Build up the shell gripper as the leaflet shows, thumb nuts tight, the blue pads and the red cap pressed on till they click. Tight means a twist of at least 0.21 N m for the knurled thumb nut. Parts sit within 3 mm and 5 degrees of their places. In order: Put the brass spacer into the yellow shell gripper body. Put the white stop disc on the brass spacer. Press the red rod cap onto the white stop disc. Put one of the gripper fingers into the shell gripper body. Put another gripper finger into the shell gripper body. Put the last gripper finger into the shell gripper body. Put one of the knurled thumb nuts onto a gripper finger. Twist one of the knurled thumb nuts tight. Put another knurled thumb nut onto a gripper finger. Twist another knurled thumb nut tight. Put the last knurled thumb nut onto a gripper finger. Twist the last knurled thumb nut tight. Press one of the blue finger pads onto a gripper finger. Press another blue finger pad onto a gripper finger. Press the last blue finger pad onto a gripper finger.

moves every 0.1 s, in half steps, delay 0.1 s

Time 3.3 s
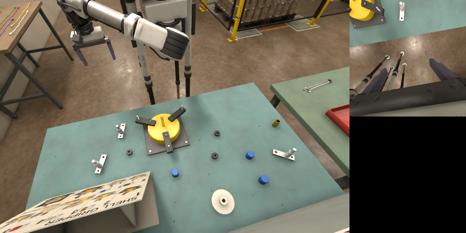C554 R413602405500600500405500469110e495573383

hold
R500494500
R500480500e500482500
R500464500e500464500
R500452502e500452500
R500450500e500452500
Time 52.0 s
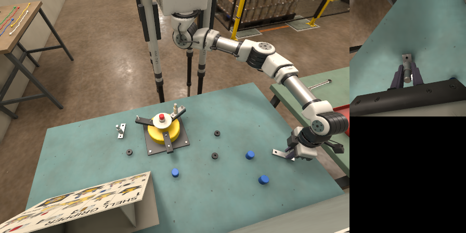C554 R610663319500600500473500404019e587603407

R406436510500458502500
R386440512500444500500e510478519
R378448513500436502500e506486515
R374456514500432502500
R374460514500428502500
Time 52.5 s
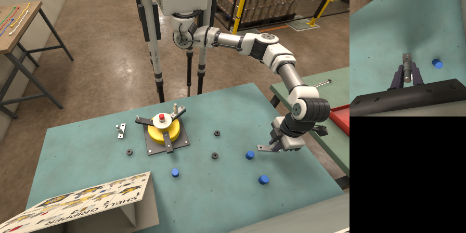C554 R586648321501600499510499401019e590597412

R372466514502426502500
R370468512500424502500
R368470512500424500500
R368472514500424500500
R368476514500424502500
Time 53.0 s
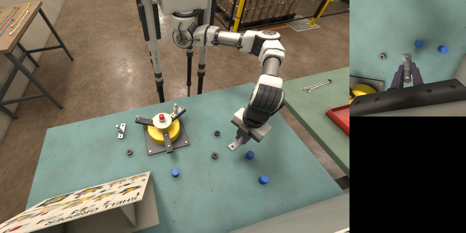C554 R553639325501600500569499428019e587592408

R368480514500424502500
R368482514500426502500
R368484514500426502500
R368488514500428502500
R368494514500432500500
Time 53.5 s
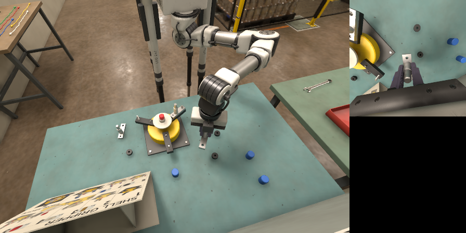C554 R519634329500600500599500487019e579585396

R370500514500436500500
R380506513500444500500
R408516510500464502500
R441522508
R472516503
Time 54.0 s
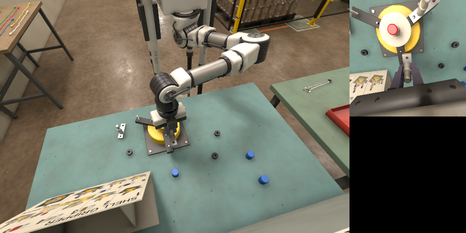C554 R488634333501600500593499537019e563580382

hold
hold
hold
R500508500502498500500
R500514498
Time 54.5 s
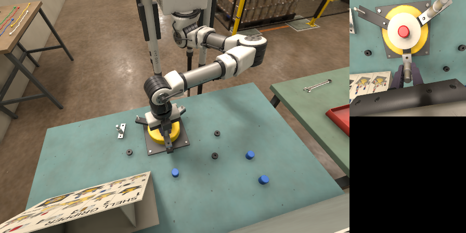C554 R484637333500600500593500538019e562581380

R500518498
R500516500
R500524502
R500532500
R500532500
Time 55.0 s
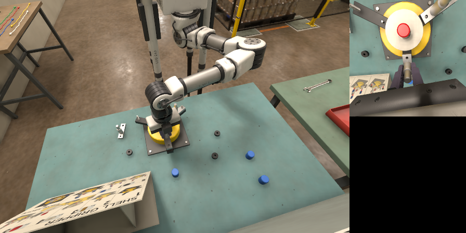C554 R484642333500600501592500538019e561584379

R498522500
R500510500
hold
hold
R500502500500500500515
R500500500
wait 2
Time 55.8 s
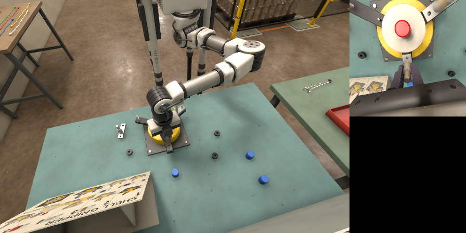C554 R484646333499600501592500538019e562586379

hold
hold
hold
hold
R500476500e500494502
R498448502e496482502
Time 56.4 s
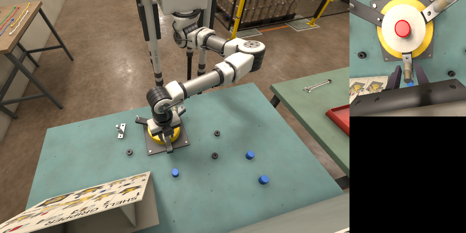C554 R484646333499600501592500538034e562586379

R490424503
R473416509
R440428520
R406450530500502500508
R387476538500506500500
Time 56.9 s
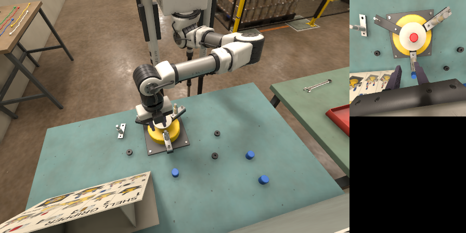C554 R475627336499600501592500538034e557578378

R383494540500514500500
R383508540500534500500
R383518538500556500500
R387532538500570500500
R391544536498574502500
